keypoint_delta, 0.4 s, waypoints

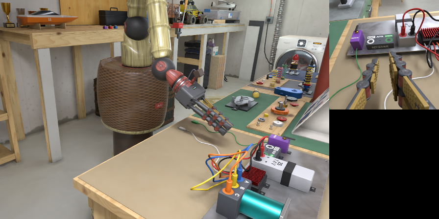R 203 327 753, 72 51 -46, -57 7 -82, 20. Base. Camera 418, 1 35 94, 100 -4 0

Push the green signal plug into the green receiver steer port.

R486473570467558585474573584 B500500500
